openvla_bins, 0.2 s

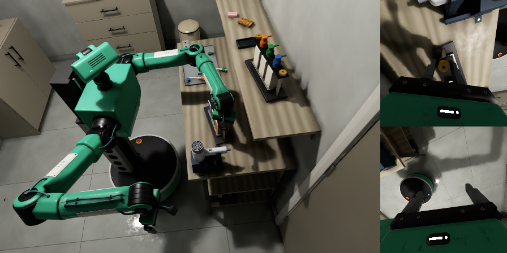R -127 331 907, 10 56 83, -11 83 -55, 110. L 183 -2 1298, 10 56 82, -94 -22 27, 39. Base. Camera 1250, -10 -56 -82

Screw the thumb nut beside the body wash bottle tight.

128 128 128 128 128 128 255 128 128 128 128 125 124 91 128 128 128
